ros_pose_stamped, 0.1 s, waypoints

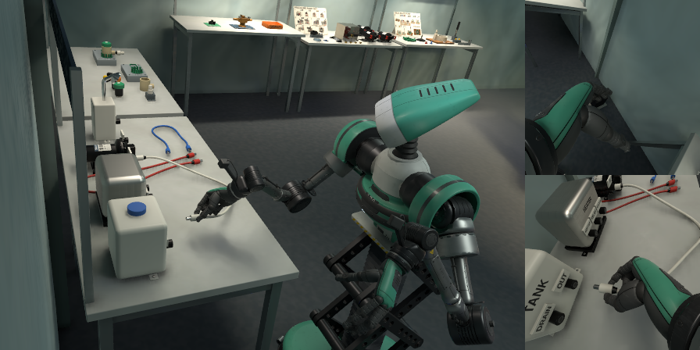R 626 -197 90, 69 22 -68, 0 -95 -31, 7, tips 15 31 124, 17 61 125, 7 45 62, -10 43 56, -22 42 51. L 480 373 226, 67 -42 -61, -33 -91 26, 96, tips 15 12 123, 21 -106 124, 4 -106 125, -13 -107 122, -28 -104 102. Base. Camera 1039 951 918, -42 -78 -47, -90 41 13
right_pose: {position: {x: 0.6260, y: -0.1971, z: 0.0902}, orientation: {x: -0.916, y: 0.058, z: -0.370, w: 0.144}}
right_gripper: {position: 0.0069}
right_thumb: {thumb_x: 0.0153, thumb_y: 0.0312, thumb_z: 0.1239}
right_index: {index_x: 0.0167, index_y: 0.0610, index_z: 0.1253}
right_middle: {middle_x: 0.0065, middle_y: 0.0453, middle_z: 0.0622}
right_ring: {ring_x: -0.0103, ring_y: 0.0429, ring_z: 0.0556}
right_little: {little_x: -0.0220, little_y: 0.0418, little_z: 0.0506}
left_pose: {position: {x: 0.4797, y: 0.3729, z: 0.2262}, orientation: {x: 0.891, y: -0.098, z: 0.399, w: 0.191}}
left_gripper: {position: 0.0960}
left_thumb: {thumb_x: 0.0151, thumb_y: 0.0120, thumb_z: 0.1231}
left_index: {index_x: 0.0211, index_y: -0.1057, index_z: 0.1242}
left_middle: {middle_x: 0.0040, middle_y: -0.1062, middle_z: 0.1253}
left_ring: {ring_x: -0.0126, ring_y: -0.1069, ring_z: 0.1215}
left_little: {little_x: -0.0281, little_y: -0.1044, little_z: 0.1022}
base: {forward: 0.0000, left: 0.0000, turn_left: 0.000}

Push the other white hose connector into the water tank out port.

right_pose: {position: {x: 0.6519, y: -0.1956, z: 0.0759}, orientation: {x: -0.916, y: 0.072, z: -0.365, w: 0.148}}
right_gripper: {position: 0.0000}
right_thumb: {thumb_x: 0.0194, thumb_y: 0.0558, thumb_z: 0.1144}
right_index: {index_x: 0.0200, index_y: 0.0360, index_z: 0.1148}
right_middle: {middle_x: 0.0064, middle_y: 0.0450, middle_z: 0.0630}
right_ring: {ring_x: -0.0105, ring_y: 0.0425, ring_z: 0.0558}
right_little: {little_x: -0.0215, little_y: 0.0416, little_z: 0.0507}
left_pose: {position: {x: 0.4798, y: 0.3721, z: 0.2269}, orientation: {x: 0.891, y: -0.100, z: 0.399, w: 0.191}}
base: {forward: 0.0002, left: -0.0001, turn_left: 0.000}
